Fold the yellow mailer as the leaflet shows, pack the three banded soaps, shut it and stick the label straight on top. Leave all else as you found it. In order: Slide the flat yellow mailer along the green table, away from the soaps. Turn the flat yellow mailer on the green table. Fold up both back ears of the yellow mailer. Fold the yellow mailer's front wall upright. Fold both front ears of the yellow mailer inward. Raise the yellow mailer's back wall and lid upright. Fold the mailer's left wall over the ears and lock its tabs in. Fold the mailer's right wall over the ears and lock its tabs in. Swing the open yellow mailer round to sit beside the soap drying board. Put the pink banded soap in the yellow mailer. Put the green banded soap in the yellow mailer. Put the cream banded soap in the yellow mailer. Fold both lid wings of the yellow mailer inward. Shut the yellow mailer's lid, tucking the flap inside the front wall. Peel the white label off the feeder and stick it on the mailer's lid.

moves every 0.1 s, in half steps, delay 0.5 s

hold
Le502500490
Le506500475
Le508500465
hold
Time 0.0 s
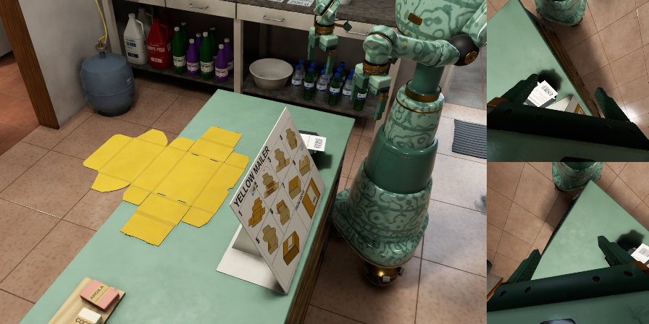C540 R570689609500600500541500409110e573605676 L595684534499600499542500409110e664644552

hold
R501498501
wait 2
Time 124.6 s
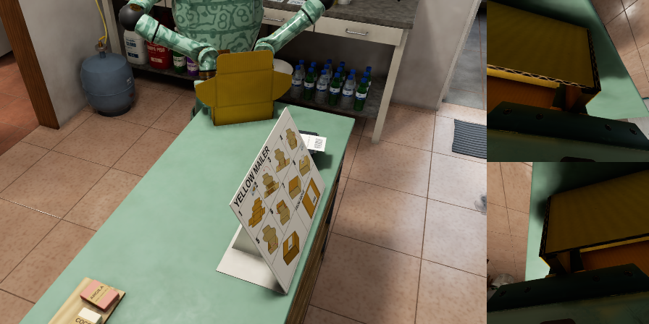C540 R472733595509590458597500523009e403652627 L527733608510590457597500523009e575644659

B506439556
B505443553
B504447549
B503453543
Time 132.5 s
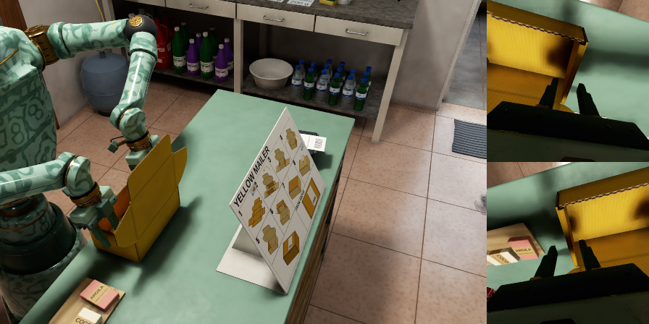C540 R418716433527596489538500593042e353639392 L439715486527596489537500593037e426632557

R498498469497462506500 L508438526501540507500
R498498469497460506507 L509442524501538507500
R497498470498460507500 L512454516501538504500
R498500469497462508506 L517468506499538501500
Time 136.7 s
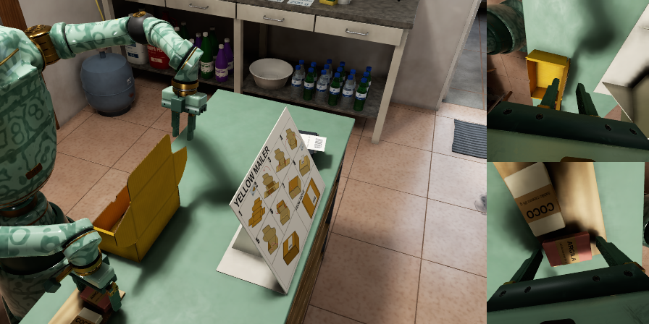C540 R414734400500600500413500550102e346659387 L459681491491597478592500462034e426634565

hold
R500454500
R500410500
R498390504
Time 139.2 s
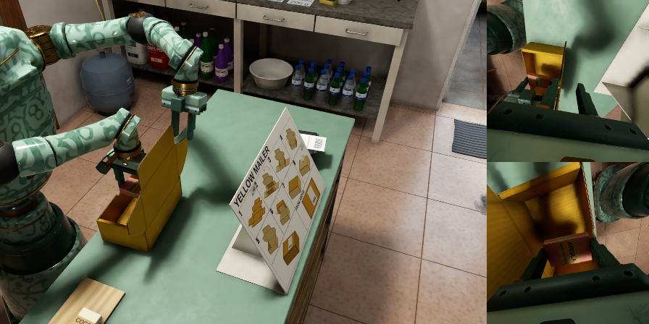C540 R428714472499600500408499539079e375647425 L459680491491597478592500462034e427634565

R500516497
hold
hold
R499500499500500500510
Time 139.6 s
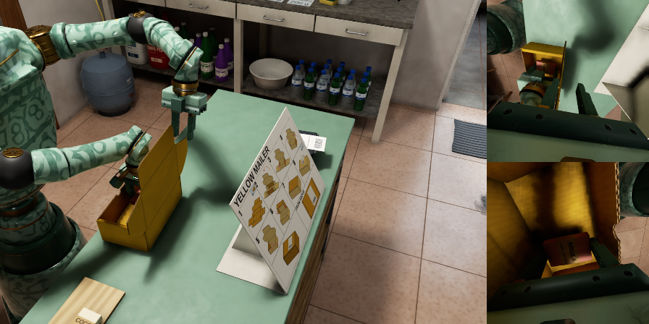C540 R431731475500600500407500538079e376659432 L459680491491597478592500462034e427634565

R499500499500500500508
R499500499
hold
R500494500e501488499
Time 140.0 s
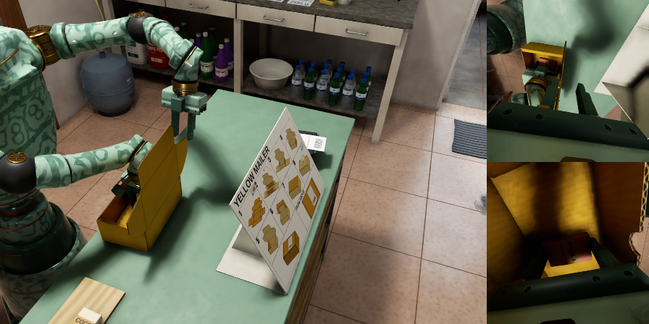C540 R431736475500600500407500538079e375662433 L459680491491597478592500462034e427634565

R499464501
R497432500
R493416498
R489416497
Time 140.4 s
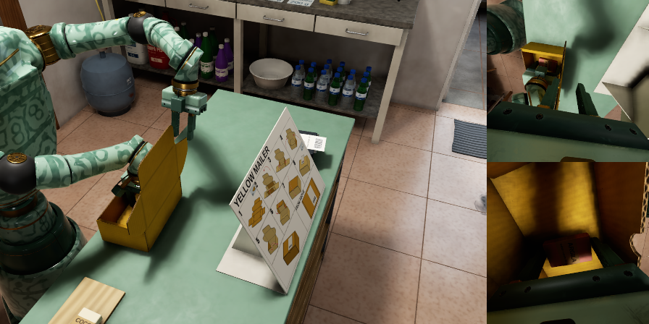C540 R431736474500600500407500538087e375662433 L459680491491597478592500462034e427635565

R482418495
R475426485499500501503
R469452452
R469482417501496501500
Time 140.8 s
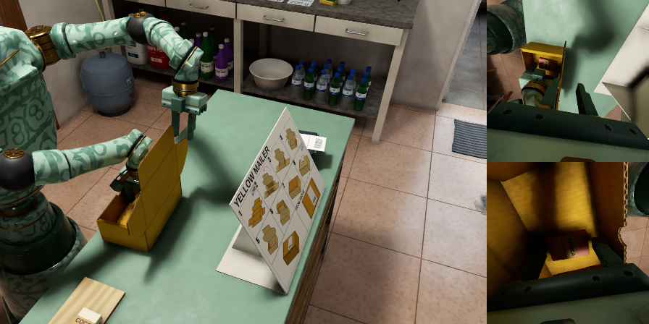C540 R431729475500600500407500538087e376657431 L459680491491597478592500462034e427635565

R466498397501496501500
R466500391501496501500
R466500394499496501500
R468500396499494501503
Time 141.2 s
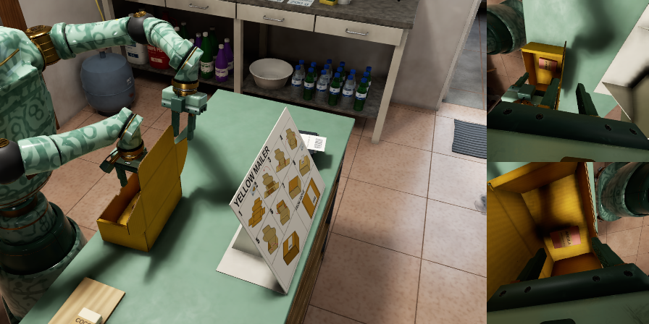C540 R428712473500600500407500538090e375646425 L459680491491597478592500462034e427635565

R468502396
R466502394499496501500e438498437
R466500394499496501500
R468498396500494500503
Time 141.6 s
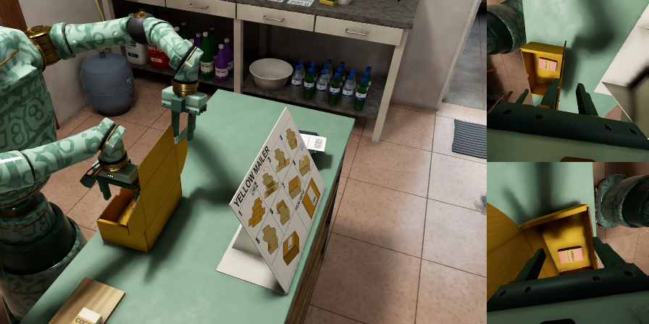C540 R421710454501600501407500535090e366645407 L459681491491597478592500462034e427635565

R468500396
R469498397499496501500
R469500397499496501500
R468500399500496500503
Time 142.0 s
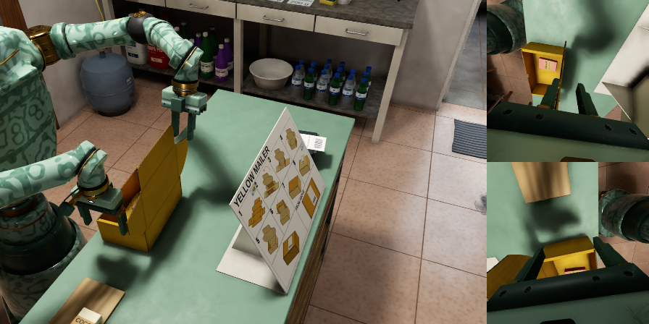C540 R414710432500600500405500532093e354645393 L459680491491597478592500462034e426634565

R468500396500496500500
R468498396500494500500
R468498396
R468500399499496501503
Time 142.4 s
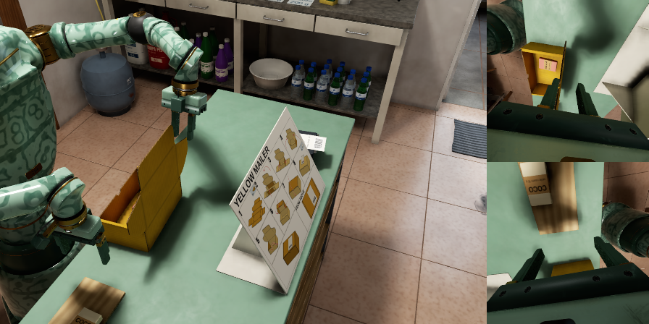C540 R407710410500600500404500529096e341646383 L459681491491597478592500462034e426634565

R472506406497496500500
R476514419499496499500
R483540444
R490560471
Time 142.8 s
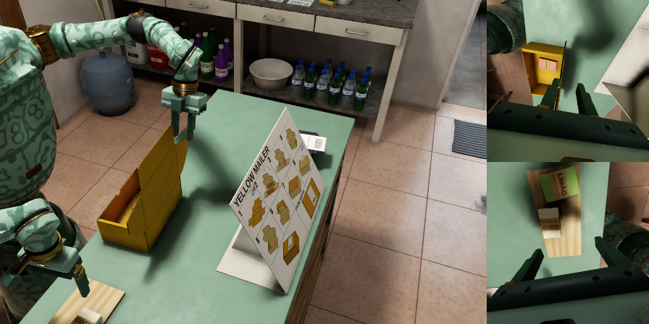C540 R400710388500600501403500525099e329648377 L459680491491597478592500462034e426634565

R496546490e504514502
hold
hold
hold
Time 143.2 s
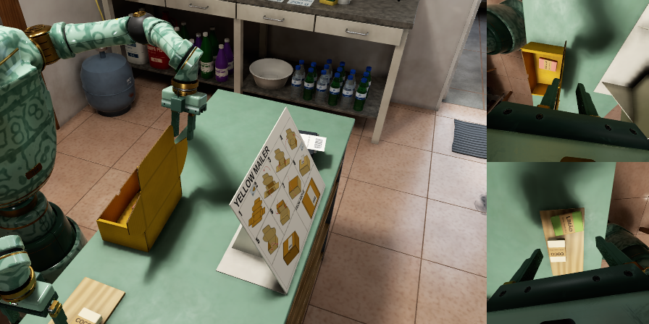C540 R394712368500600501403500522102e323650375 L459680491491597478592500462034e426634565

hold
hold
R496530501500508500500
R493560501500514500500
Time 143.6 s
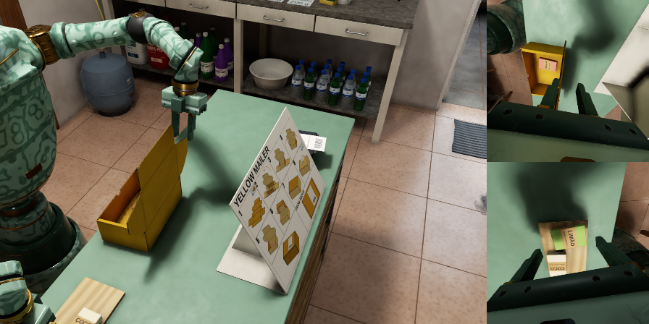C540 R393720364500600500402500522102e323653375 L459680491491597478592500462034e426634565

R493570501500510500500
R497556500
R499532501
R499510501
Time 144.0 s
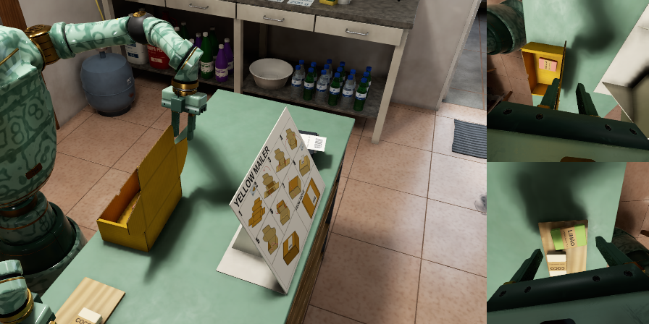C540 R393720364500600500403500523102e323653375 L459680491491597478592500462034e426634565

hold
R499498501500500500464
hold
hold
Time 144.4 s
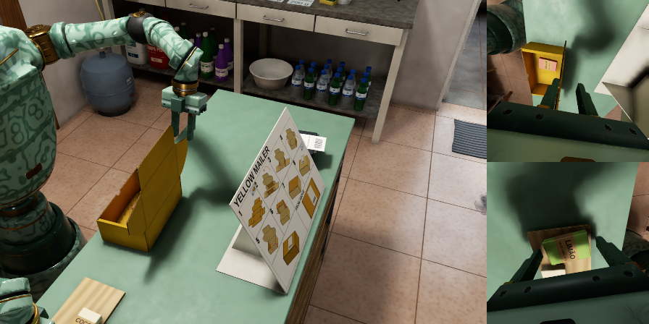C540 R392734364500600500404500528102e323659376 L459680491491597478592500462034e426634565

hold
hold
hold
R500454500
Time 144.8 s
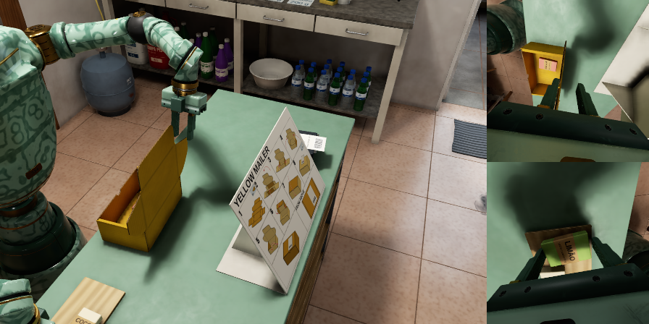C540 R392734364500600500404500528080e324659376 L459680491491597478592500462034e426634565

R500408500
R501388504
R502398514
R510428543500502503500e507462499
R521460571e518474505
R525484594500502500500e527486508
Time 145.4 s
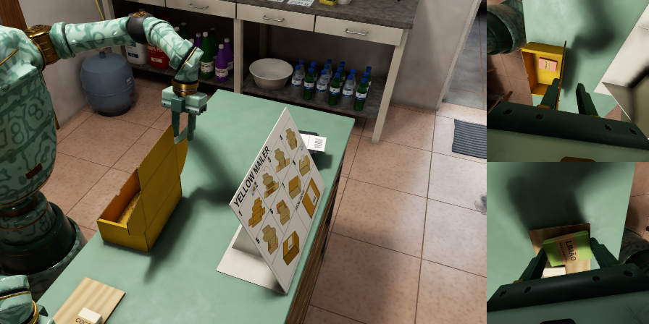C540 R392728364500600500404500528080e323658376 L459681491491597478592500462034e426634565

R529492604500504500500
R528498608
R529498607503502500500
R529498607501502499500
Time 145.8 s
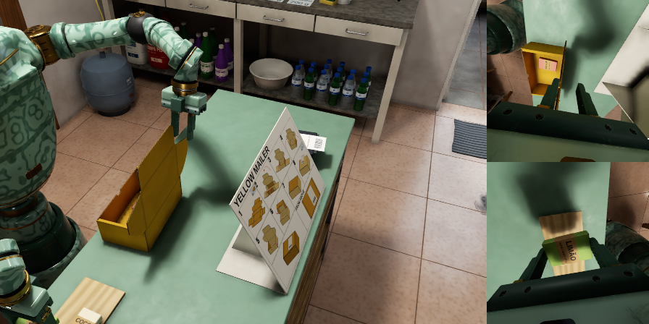C540 R394711370500600500404500529080e322649374 L459681491491597478592500462034e426634565

R529496607500504500500
R531496608500504500500
R529498607
R529498607501502499500
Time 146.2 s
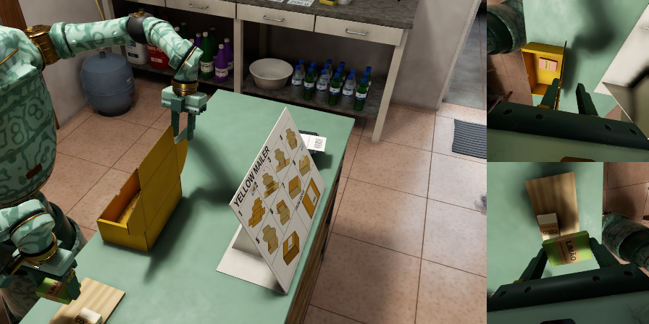C540 R400709391500600499405500531080e329647377 L459680491491597478592500462034e426634565

R529498607501504499500
R529498607e563484556
R529498607500504500500e565486563
R528498606
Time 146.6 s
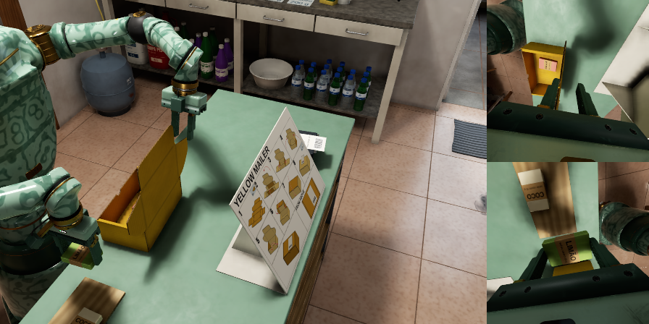C540 R407709414500600499406500534080e341646383 L459680491491597478592500462034e426634565

R530500601501502499500
R534516586501502499500
R538540569
R533564543
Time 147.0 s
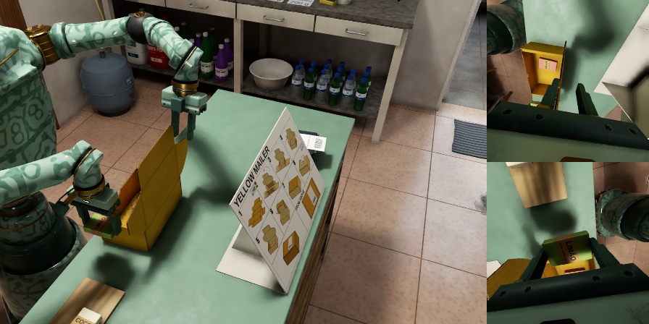C540 R414709436500600500407500536080e354644393 L459680491491597478592500462034e426634565

R523580522
R513588505
R504586499
R500564497
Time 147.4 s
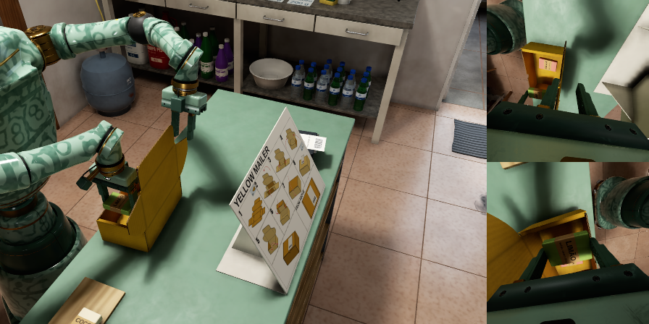C540 R421712456499600500407499538080e367644408 L459680491491597478592500462034e427635565

R499538499
R497516497
hold
hold
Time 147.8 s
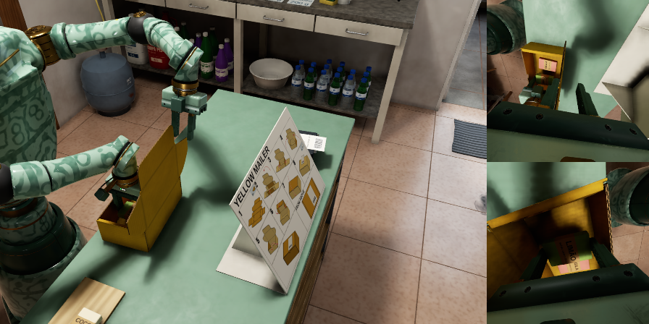C540 R425729461499600500407499538080e371655417 L459680491491597478592500462034e427635565

hold
hold
hold
R500500497
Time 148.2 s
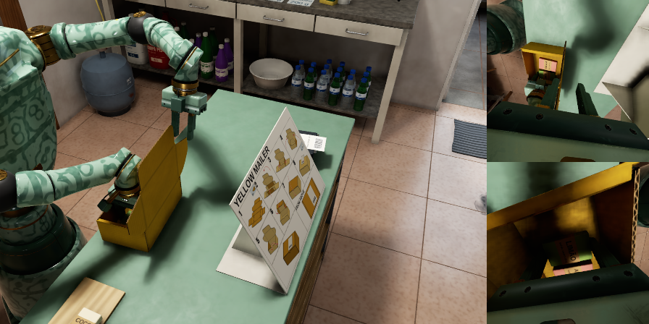C540 R425736461500600500407500538080e371661418 L459680491491597478592500462034e427635565

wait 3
R499502499500500500510
R499502499500500500508
hold
hold
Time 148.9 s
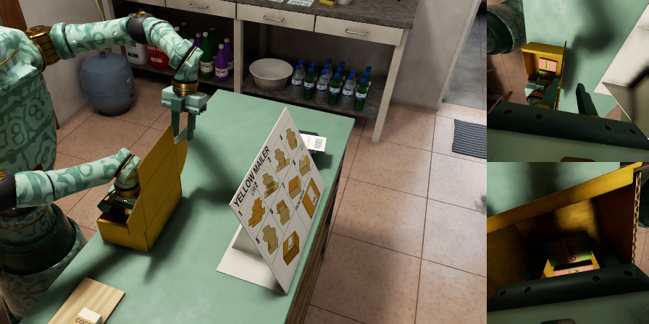C540 R426736460500600500407500538080e371661418 L459680491491597478592500462034e427635565

hold
hold
R499480501
R499446501
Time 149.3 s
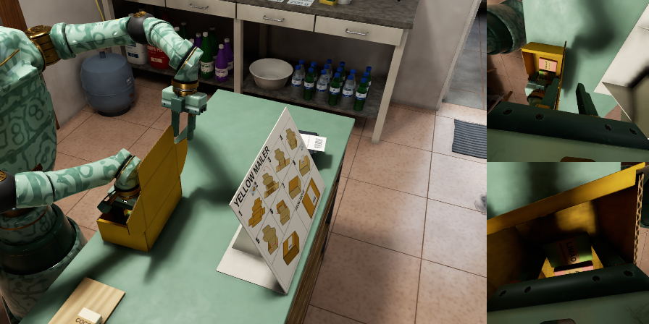C540 R425736460500600500407500538087e370662418 L459680491491597478592500462034e427635565

R497422500
R492416500
R486418497
R478420494
R477438478499510501503
R482468454499526501500e477464464
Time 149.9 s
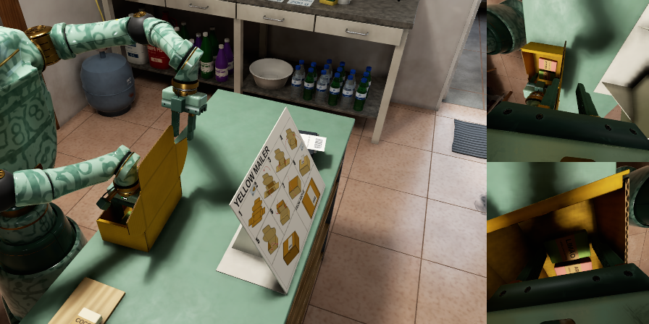C540 R425731460500600500407500538088e371659417 L459681491491597478592500462034e427635565

R486492436501536501500
R488500432501538501500
R488500432500538500500
R489498433500540500500
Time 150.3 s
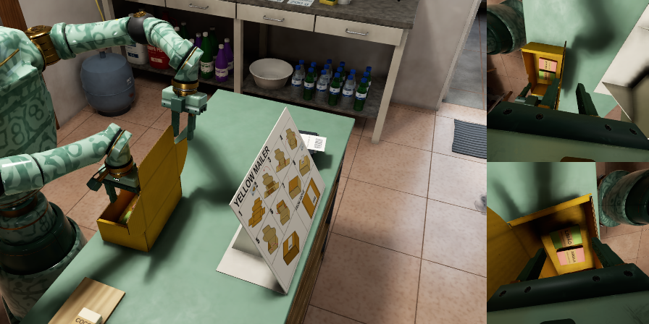C540 R423714460501600500407500538088e369648412 L459680491491597478592500462034e427635565

R489498430499540501503
R489500430499540501500
R489500430500538500500
R489500433500538500500
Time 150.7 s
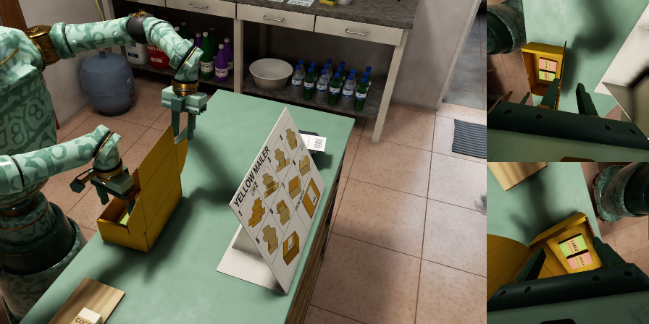C540 R420710448500600500418500558091e364643404 L459680491491597478592500462034e427635565

R488498432500540500500
R489498433500540500500
R491498432500540500503
R491500432500538500500
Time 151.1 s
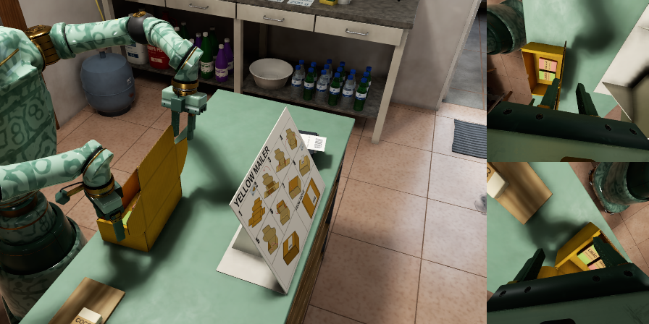C540 R417710434500600500438500579094e357641396 L459680491491597478592500462034e427635565

R491500432500538500500
R489498430499538501500
R488498432499538501503
R489498433500540500500
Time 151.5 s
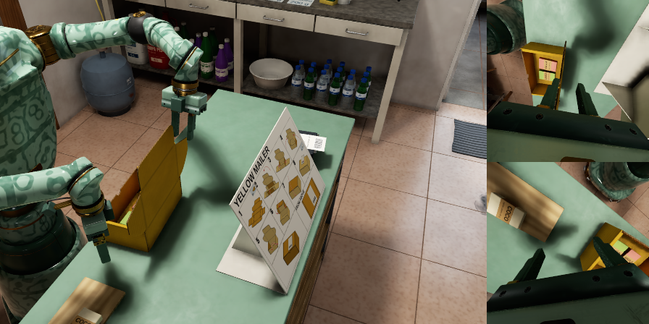C540 R415710419500600500463500593094e351640390 L459680491491597478592500462034e427635565

R489500433499540499500
R489500433499538499500
R489502436500538500500e487494493
R492506445500538500500
